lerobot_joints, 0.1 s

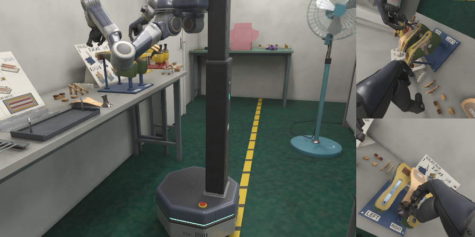R joints 21 111 -71 121 76 -102 98, 375 -23 1135, 7 1 -100, 100 1 7, 12, tips 15 32 123, 24 60 125, 5 59 125, -10 43 56, -22 42 51. L joints 66 70 -49 103 98 -91 -68, 464 253 1122, 50 0 -87, 0 100 0, 30, tips 16 -16 107, 16 -78 108, 7 -44 74, -10 -40 66, -22 -39 59. Torso joints 599. Base. Camera -380 1421 1203, 31 -89 -32, -95 -32 -3
{"right_j1.pos": 20.9, "right_j2.pos": 110.7, "right_j3.pos": -71.0, "right_j4.pos": 121.1, "right_j5.pos": 76.4, "right_j6.pos": -102.1, "right_j7.pos": 98.0, "right_grip.pos": 13, "right_thumb_x.pos": 15.1, "right_thumb_y.pos": 32.5, "right_thumb_z.pos": 123.2, "right_index_x.pos": 24.1, "right_index_y.pos": 59.6, "right_index_z.pos": 125.0, "right_middle_x.pos": 5.4, "right_middle_y.pos": 59.5, "right_middle_z.pos": 125.2, "right_ring_x.pos": -9.8, "right_ring_y.pos": 42.8, "right_ring_z.pos": 55.7, "right_little_x.pos": -22.0, "right_little_y.pos": 42.2, "right_little_z.pos": 50.8, "left_j1.pos": 66.2, "left_j2.pos": 69.6, "left_j3.pos": -49.1, "left_j4.pos": 103.3, "left_j5.pos": 97.5, "left_j6.pos": -91.0, "left_j7.pos": -67.5, "left_grip.pos": 31, "left_thumb_x.pos": 16.0, "left_thumb_y.pos": -16.0, "left_thumb_z.pos": 107.0, "left_index_x.pos": 15.9, "left_index_y.pos": -77.7, "left_index_z.pos": 107.8, "left_middle_x.pos": 6.6, "left_middle_y.pos": -43.8, "left_middle_z.pos": 73.7, "left_ring_x.pos": -9.8, "left_ring_y.pos": -40.3, "left_ring_z.pos": 65.7, "left_little_x.pos": -21.6, "left_little_y.pos": -39.1, "left_little_z.pos": 59.3, "t1.pos": 599.1, "forward.pos": 0.0, "left.pos": 0.0, "turn_left.pos": 0.0}

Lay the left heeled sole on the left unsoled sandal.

{"right_j1.pos": 10.9, "right_j2.pos": 111.4, "right_j3.pos": -78.4, "right_j4.pos": 116.7, "right_j5.pos": 73.2, "right_j6.pos": -100.9, "right_j7.pos": 103.1, "right_grip.pos": 1, "right_thumb_x.pos": 16.5, "right_thumb_y.pos": 48.3, "right_thumb_z.pos": 118.0, "right_index_x.pos": 22.1, "right_index_y.pos": 49.7, "right_index_z.pos": 121.0, "right_middle_x.pos": 5.2, "right_middle_y.pos": 51.0, "right_middle_z.pos": 121.2, "right_ring_x.pos": -9.9, "right_ring_y.pos": 43.0, "right_ring_z.pos": 55.3, "right_little_x.pos": -21.7, "right_little_y.pos": 42.2, "right_little_z.pos": 51.0, "left_j1.pos": 66.3, "left_j2.pos": 69.2, "left_j3.pos": -49.3, "left_j4.pos": 103.3, "left_j5.pos": 97.3, "left_j6.pos": -90.9, "left_j7.pos": -67.7, "left_grip.pos": 31, "left_thumb_x.pos": 15.9, "left_thumb_y.pos": -15.9, "left_thumb_z.pos": 107.0, "left_index_x.pos": 15.8, "left_index_y.pos": -77.8, "left_index_z.pos": 107.8, "left_middle_x.pos": 6.6, "left_middle_y.pos": -43.8, "left_middle_z.pos": 73.9, "left_ring_x.pos": -9.8, "left_ring_y.pos": -40.5, "left_ring_z.pos": 65.8, "left_little_x.pos": -21.4, "left_little_y.pos": -39.1, "left_little_z.pos": 59.2, "t1.pos": 601.1, "forward.pos": 0.0, "left.pos": 0.0, "turn_left.pos": 0.0}
